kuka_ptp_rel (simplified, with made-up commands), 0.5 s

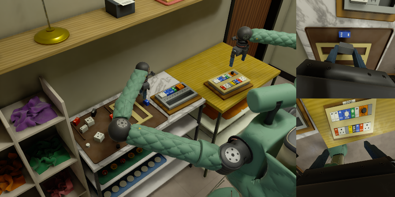R joints 149 66 -120 123 -58 99 -126, 540 -348 1105, 0 0 -100, 0 -100 0, 110. L joints 112 48 -104 101 -76 90 -47, 781 254 951, 0 0 -100, -99 15 0, 44. Torso joints 468. Base. Camera -345 1020 2130, 61 -44 -67, -58 -81 0

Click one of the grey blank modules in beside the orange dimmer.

L: PTP_REL {A1 -0.56, A2 -10.84, A3 1.19, A4 -0.39, A5 2.13, A6 -2.29, A7 13.72}
L: GRIP(33.8)
